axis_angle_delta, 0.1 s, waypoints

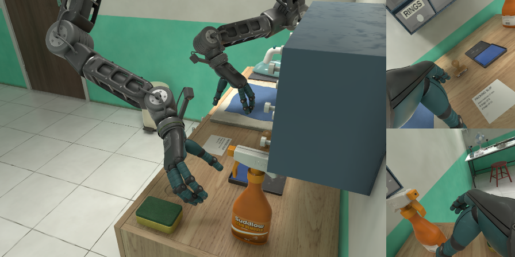R 512 129 125, 19 80 -57, 97 -23 1, 86, tips 15 -3 124, 21 97 125, 4 98 125, -12 98 122. L 115 143 107, 4 -2 -100, -35 -94 0, 96, tips 15 12 123, 21 -106 124, 4 -106 125, -13 -107 122. Camera 1013 197 550, -84 -17 -51, -19 98 -2

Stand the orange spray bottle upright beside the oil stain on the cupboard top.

right position: 0.1 0.3 -0.2; rotation: 0.03 0.54 -0.84 0.3; gripper: 8.4; thumb: 0.0 0.3 0.0; index: 0.0 -0.3 0.0; middle: 0.0 -0.2 0.0; ring: 0.0 -0.3 0.0
left position: 0.0 0.0 0.0
